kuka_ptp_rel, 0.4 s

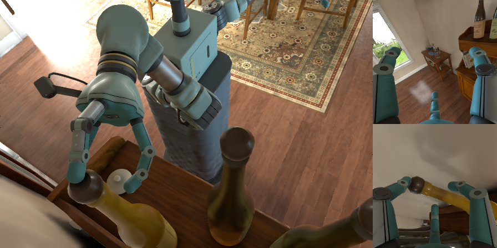R joints 122 21 11 76 89 119 -67, 347 -631 1742, 46 -87 -18, -8 16 -98, 76, tips 0 -60 147, 34 19 146, -34 19 146. L joints 108 58 -44 127 -130 86 -54, 452 197 1569, 87 -48 -10, -45 -87 21, 142, tips 0 82 147, 71 -41 147, -71 -41 147. Torso joints 498. Camera 537 -654 2057, -36 40 -84, 84 52 -11

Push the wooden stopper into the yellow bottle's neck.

R: PTP_REL {A1 1.10, A2 0.06, A3 -0.43, A4 -1.80, A5 0.26, A6 -0.60, A7 0.99}
R: GRIP(77.8)
R: SET_thumb({thumb_x 0.0, thumb_y -3.3, thumb_z -0.6})
R: SET_index({index_x 11.8, index_y 7.3, index_z 0.1})
R: SET_middle({middle_x -11.9, middle_y 6.7, middle_z 0.1})
L: PTP_REL {A1 0.13, A2 -0.28, A3 -0.19, A4 -0.06, A5 -0.24, A6 0.14, A7 0.08}
